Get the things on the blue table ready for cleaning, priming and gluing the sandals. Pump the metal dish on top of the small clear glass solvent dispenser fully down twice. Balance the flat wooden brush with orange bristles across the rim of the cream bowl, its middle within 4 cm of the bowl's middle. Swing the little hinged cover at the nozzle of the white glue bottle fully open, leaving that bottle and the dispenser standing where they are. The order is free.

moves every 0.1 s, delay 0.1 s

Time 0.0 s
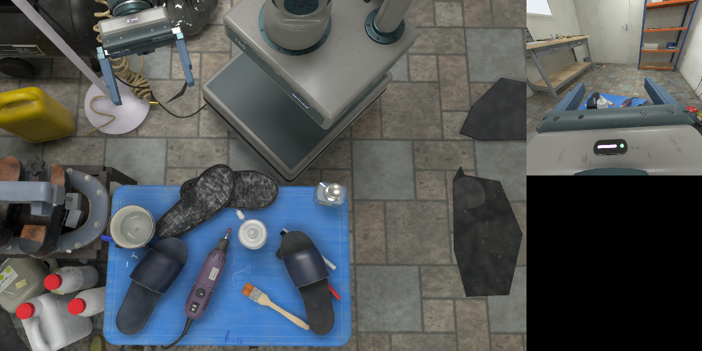C580 R457665312528507404404498471110e493591377

hold
R503504493501501500500
R509512483504501500483
R514519471509503500500
R516524463514506501471
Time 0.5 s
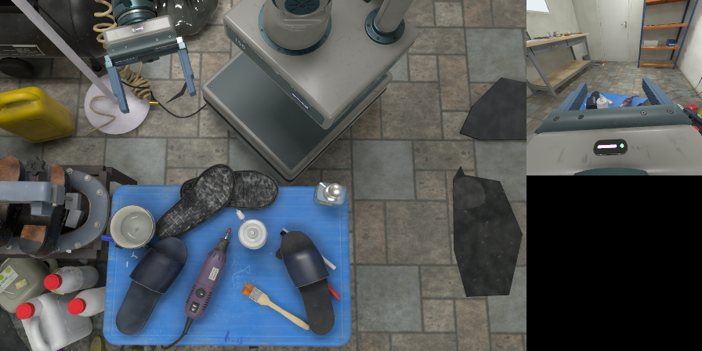C580 R460669308528510404404499472093e493591376

R518526458517507501500
R519526457519508501481
R519526458519508501500
R521526459519508501480
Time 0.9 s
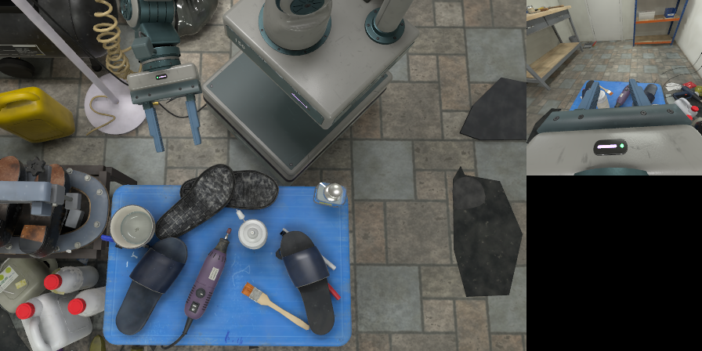C580 R467679291518533408402503482054e501589372

R521526460519508501500
R523526461520508501480
R525527462520508501500
R527528464519508501487
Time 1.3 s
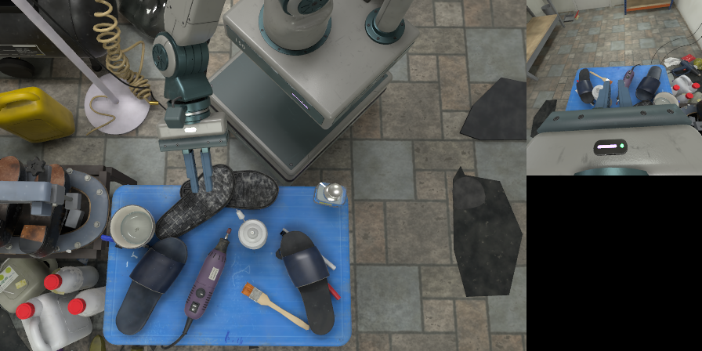C580 R476690275509557419400505493014e505589368

R528529467519508501500
R529531471519508501500
R528533475519507501500e464515470
R526534481517507501500e456520468
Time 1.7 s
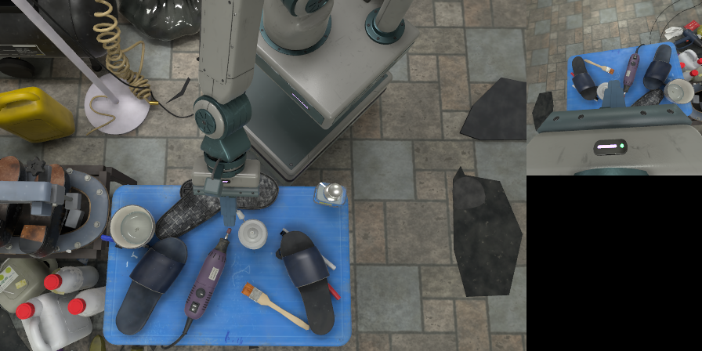C580 R487703262500577436400503505000e500591359

R519531490514506501500
R511524495510504502500
R505516500507502501500
R501507500
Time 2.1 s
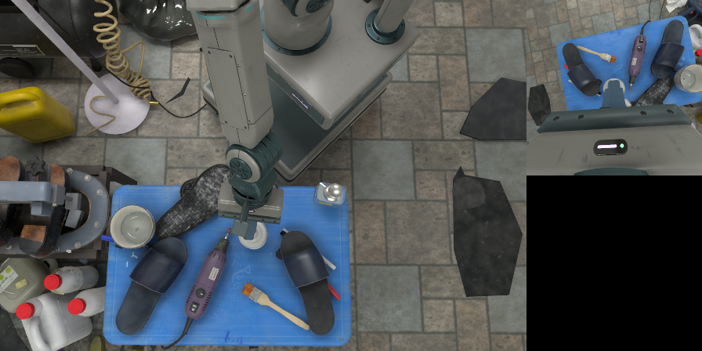C580 R494714258494588452401500512000e487598347

hold
R500500500
hold
hold
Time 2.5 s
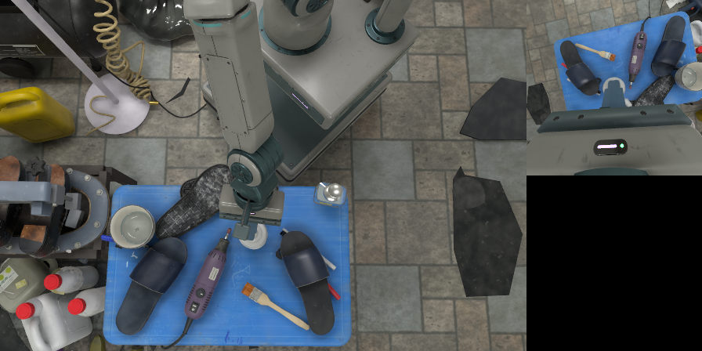C580 R494715258494588453401500512000e486599345

R498504504
R496510510
R494514515
R494514516
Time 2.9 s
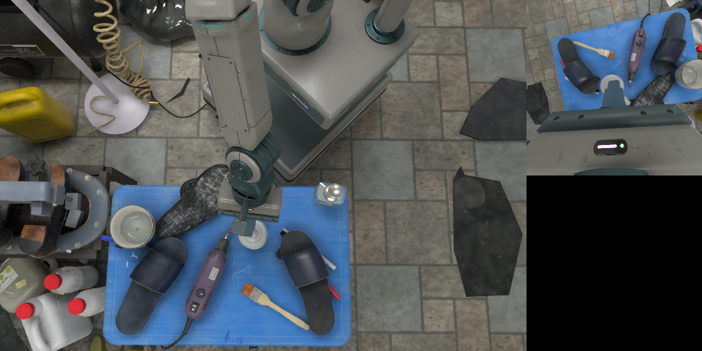C580 R493718261494588453401500512000e487599345

R492511518
R490507519
R488506520
R488509519
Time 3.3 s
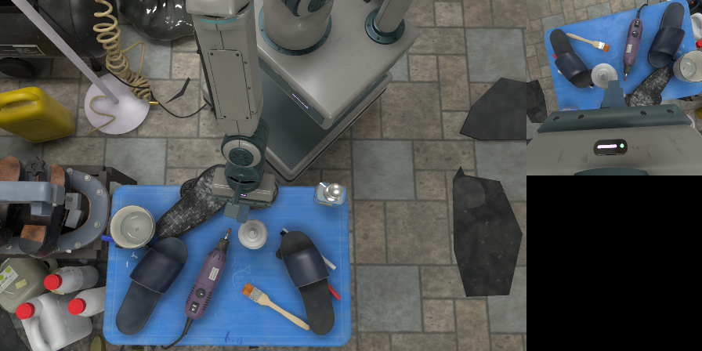C580 R489722268494588453401500512000e488598346

R489513518
R490515515
R492518512
R494521509
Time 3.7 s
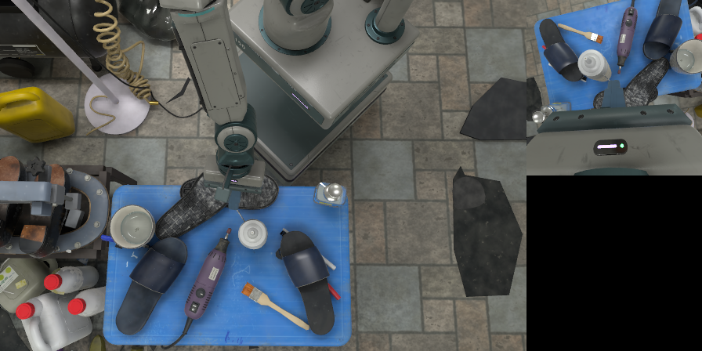C580 R485728275494588453401500512000e475603350

R497521506
R499517503
R499514501
R500512500
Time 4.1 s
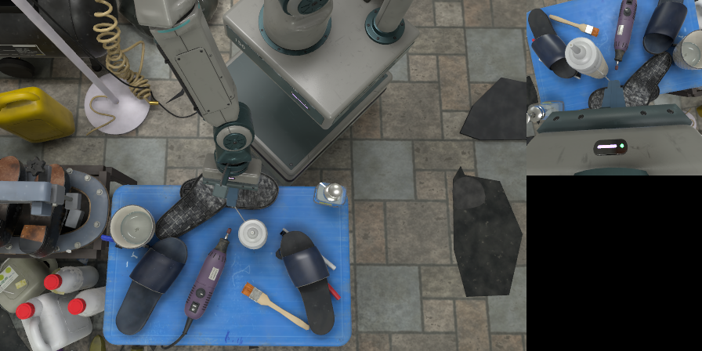C580 R484735277494588453401500512000e466609348

R500508499
hold
hold
R510494502500498500500
R521487504500495500500
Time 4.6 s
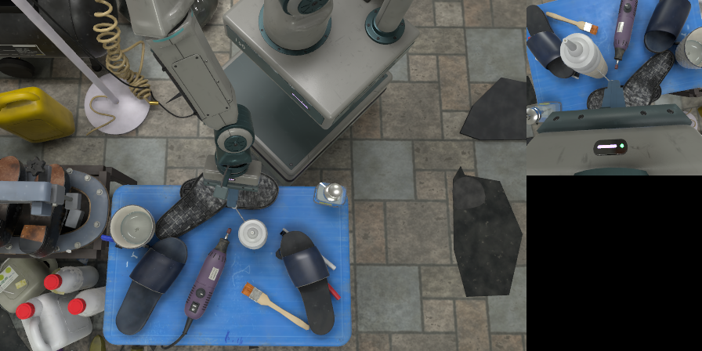C580 R484737277494588453401500512000e462612347

R533485506500489500500
R538488506500483500500
R542492506501480500500
R543494506501480500500
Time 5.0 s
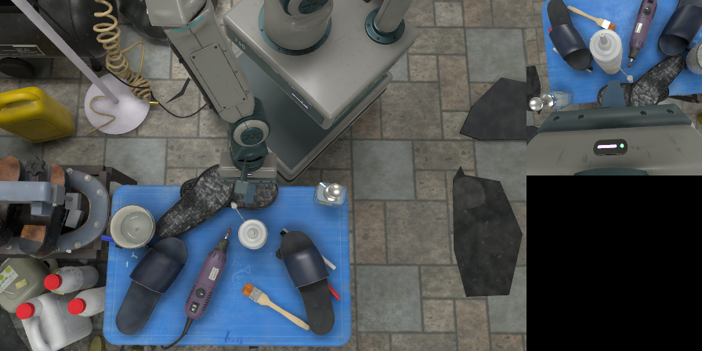C580 R496732279501588453400500497000e469607348

R545496505501480500500
R544496506500480500500
R544498506500480500500
R543499506500480500500
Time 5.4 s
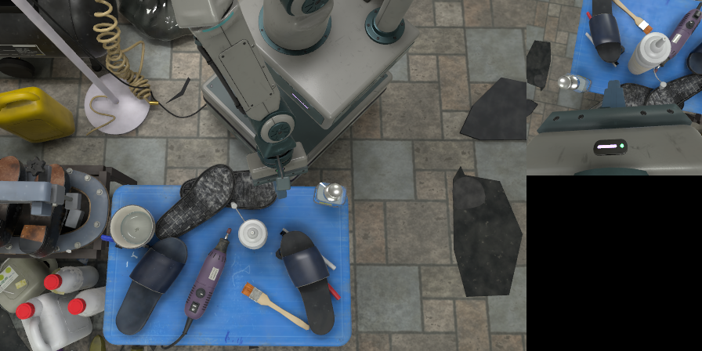C580 R513730281514589456405499470000e476604345

R544500505501480500500
R543501505501481500500
R541504505501482500500
R536507505500483500500
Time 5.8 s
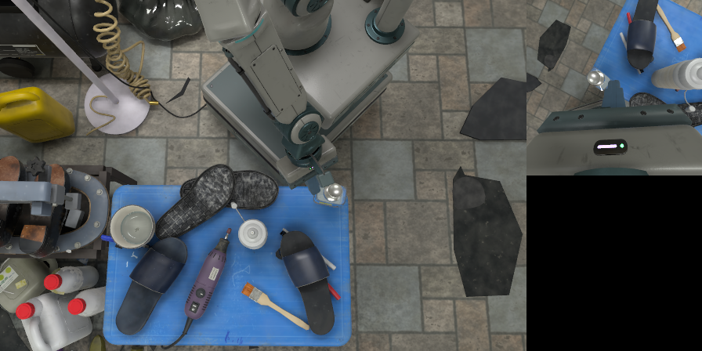C580 R531730284525589462417499444000e483603339

R527509503500487500500
R516509501500491500500
R507506500500495500500
hold
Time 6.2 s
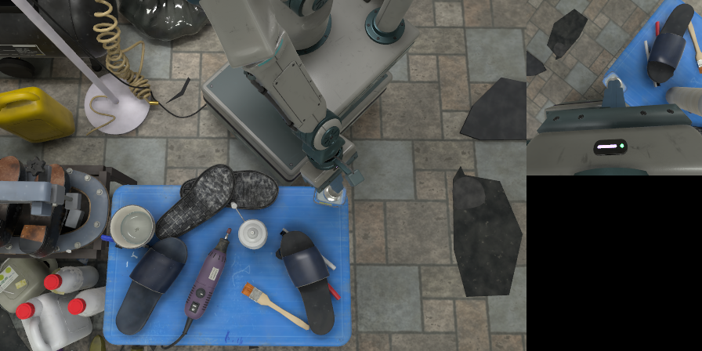C580 R542734285532589468429499430000e486607331

hold
hold
hold
R500508499
R500515498
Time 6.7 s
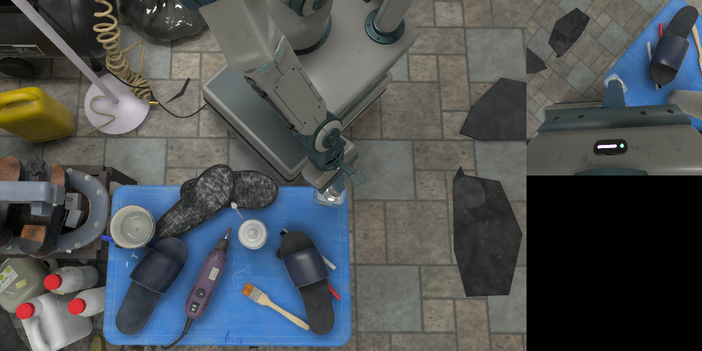C580 R543734285532589468430499428000e485607331

R500518498
R500515499
R500513499
R500512499
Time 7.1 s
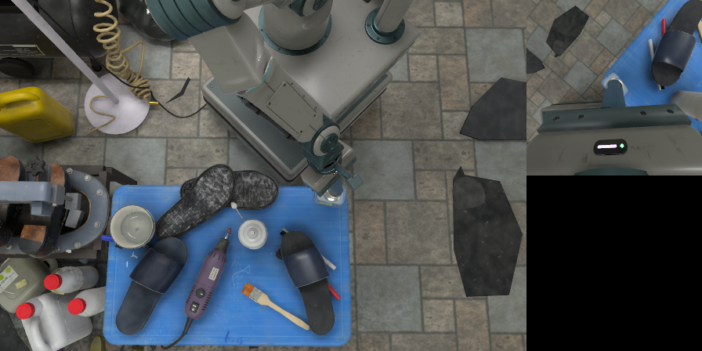C580 R543740285532589468430500428000e480614324

R500511500
R500510500
R500507501
hold
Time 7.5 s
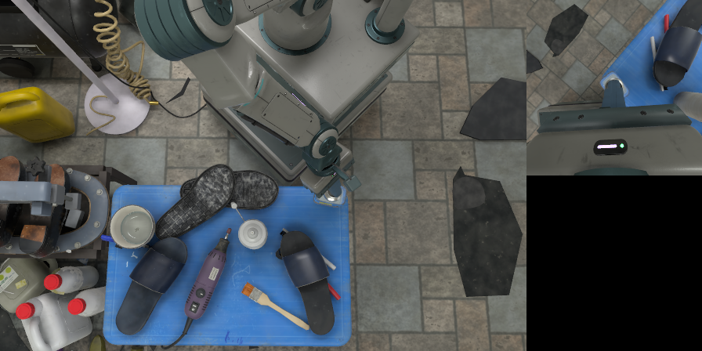C580 R543744284532589468430499428000e477619320

hold
R500498500
R500492500
R500487500501500500500
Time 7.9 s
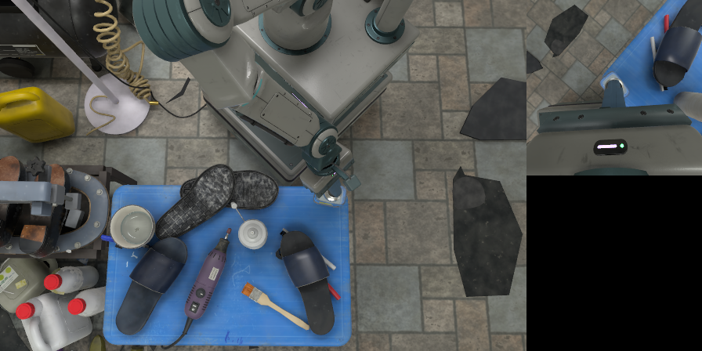C580 R543744284533589468430499428000e477619321

R500488501
hold
R500500500
R500508499
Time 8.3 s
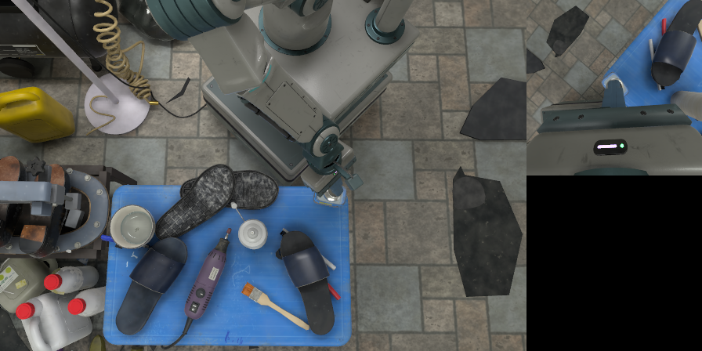C580 R543740285532589468430500428000e481614325

R500512500
R500513501
R500511500
R500508500
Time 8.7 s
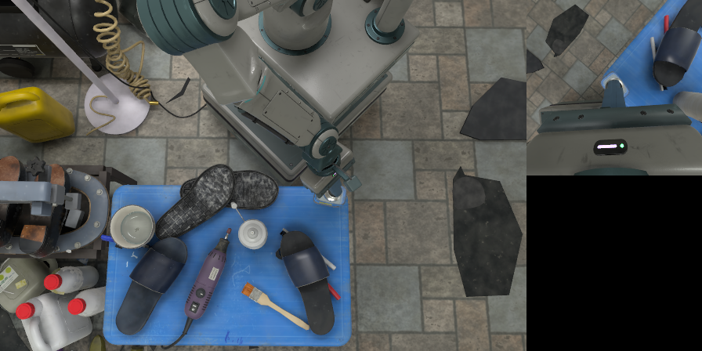C580 R543743284533589468430500428000e478618321

hold
hold
R500491500
R499478496
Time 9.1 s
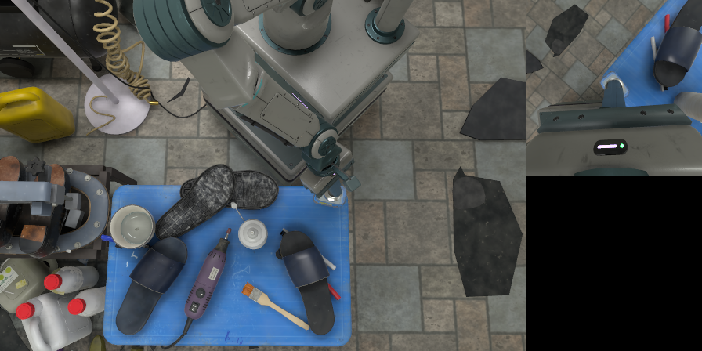C580 R543744284533589468431500428000e477620320

R493474479500499500500
R486479460499497499500
R480486448499496499500
R477491446499496499514
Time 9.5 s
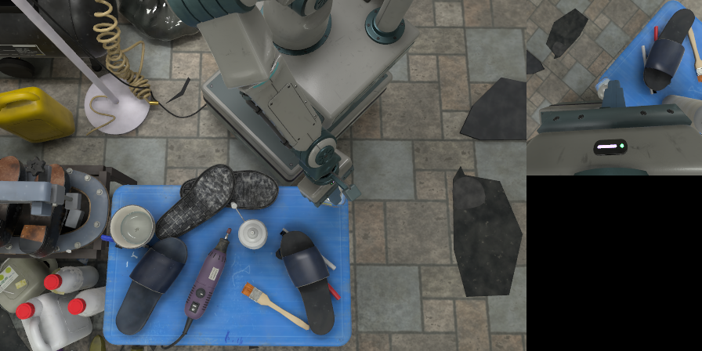C580 R540736276534589468432500427000e486609327

R476496447499496499508
R473501448499496498518
R471505450499495499500
R469507451498495499512
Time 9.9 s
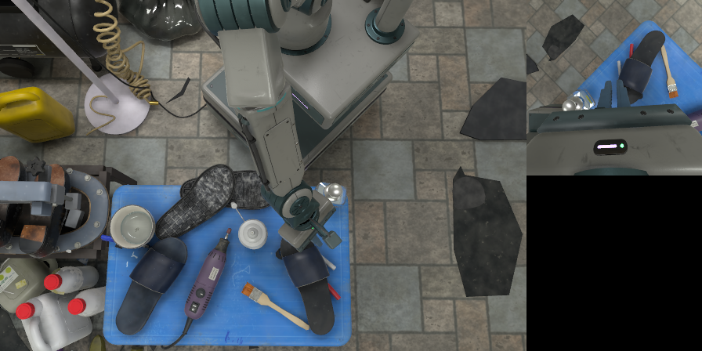C580 R531734255537588470436501423018e495610321

R469510452498496499500
R468514453498497499512
R469521456499496499500
R471526459499496499500e482543474
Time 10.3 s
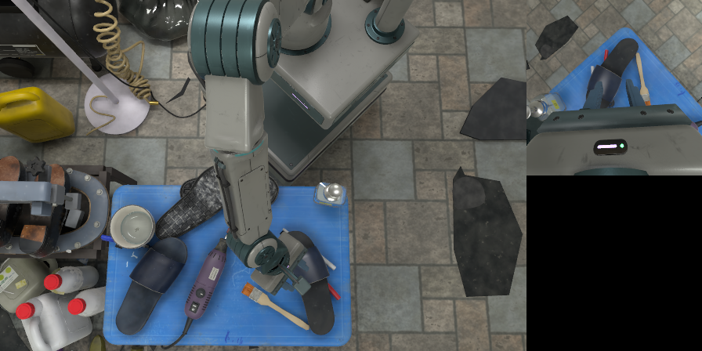C580 R518738235541587471441500419042e491621310

R476533466498496499500e481546476
R482537474498497499500
R491533484499497499500
R497524491499498499503
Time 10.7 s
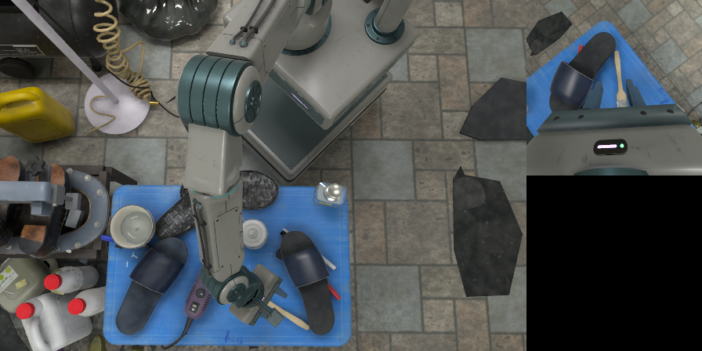C580 R508751221544586472446500416042e485639300

R500512497
R500505499
hold
R501500500500500500503
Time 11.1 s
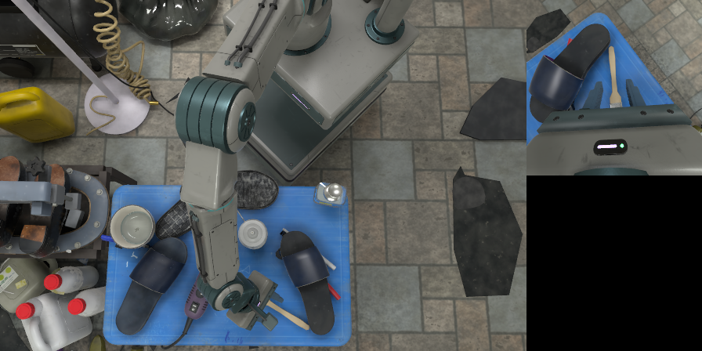C580 R507758218545585473448500415042e484646297

hold
hold
hold
R501509500
R503518499
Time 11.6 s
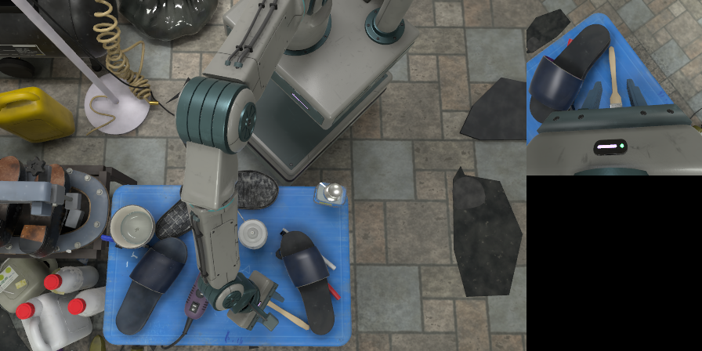C580 R508758218545585473448500415045e484646297

R505523499
R504519498
R503516499
R502513499500500500486
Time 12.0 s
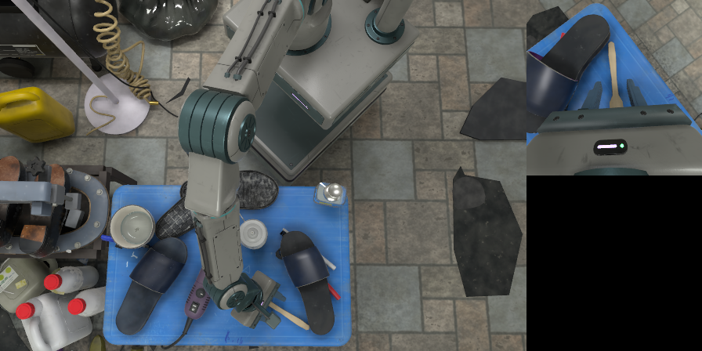C580 R509766218545585473448500415045e484652295

R501508499
R500504499
R500502500
hold
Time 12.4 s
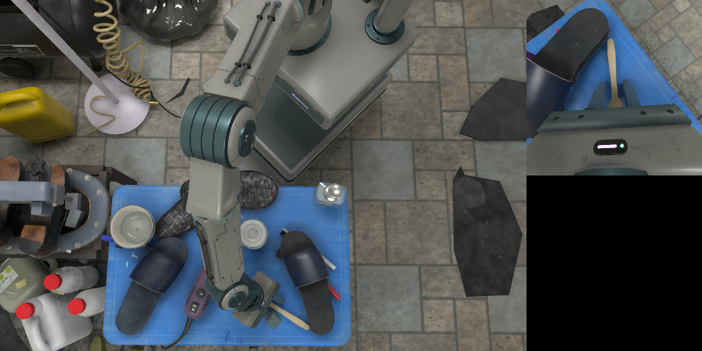C580 R510769217545585473448500415031e484655294

hold
R500500500500500500469
hold
hold
